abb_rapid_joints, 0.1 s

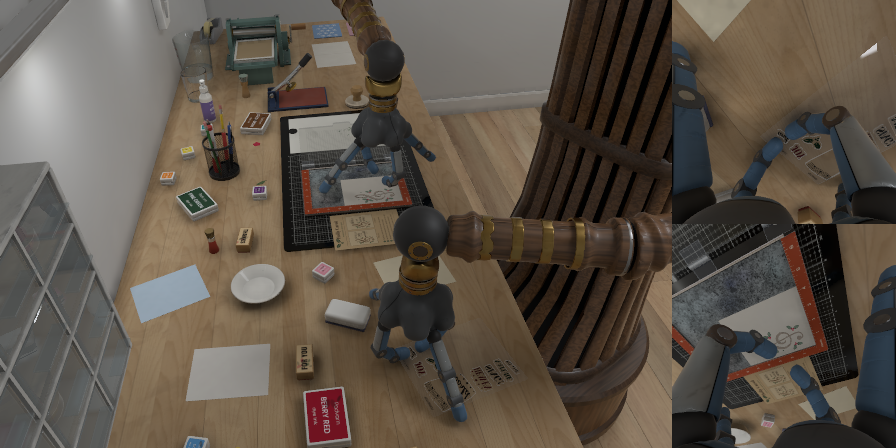R joints 72 68 -128 129 46 -76 -13, 424 -247 65, 5 2 -100, 11 99 3, 33, tips 0 -26 163, 144 0 159, 0 26 163, -146 0 157. L joints 42 41 -85 87 40 -90 33, 653 145 1, 0 0 -100, -99 17 0, 12, tips 0 16 163, 144 0 160, 0 -16 163, -146 0 158. Torso joints 425. Base. Camera 1074 587 809, -41 -65 -64, -83 56 -5
T_ROB_R: MoveAbsJ [71.9,67.9,-127.7,129.3,46.0,-76.2,-13.5], vmax, fine, tool0;
T_ROB_R: g_MoveTo 33.1;
T_ROB_R: Set_thumb [0.0,-26.4,162.6];
T_ROB_R: Set_index [144.1,0.0,159.3];
T_ROB_R: Set_middle [0.3,26.3,163.4];
T_ROB_R: Set_ring [-145.8,0.0,157.4];
T_ROB_L: MoveAbsJ [41.8,40.8,-85.5,86.8,40.5,-90.2,33.0], vmax, fine, tool0;
T_ROB_L: g_MoveTo 11.7;
T_ROB_L: Set_thumb [0.0,15.6,162.5];
T_ROB_L: Set_index [143.9,-0.4,159.5];
T_ROB_L: Set_middle [0.1,-15.8,162.6];
T_ROB_L: Set_ring [-145.8,-0.1,157.7];
Set_torso [425.3];
Set_base [0.0,0.0,0.0];

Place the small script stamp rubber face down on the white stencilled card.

T_ROB_R: g_MoveTo 33.2;
T_ROB_R: Set_thumb [0.0,-26.7,162.8];
T_ROB_R: Set_index [146.5,0.0,157.3];
T_ROB_R: Set_middle [0.3,26.5,163.4];
T_ROB_R: Set_ring [-145.6,0.0,157.5];
T_ROB_L: MoveAbsJ [41.9,40.8,-85.5,86.8,40.5,-90.2,32.9], vmax, fine, tool0;
T_ROB_L: g_MoveTo 5.1;
T_ROB_L: Set_thumb [0.0,10.7,162.6];
T_ROB_L: Set_index [146.2,-0.2,157.1];
T_ROB_L: Set_middle [0.1,-14.0,162.7];
T_ROB_L: Set_ring [-146.2,-0.1,157.4];
Set_base [-0.2,-0.1,0.0];
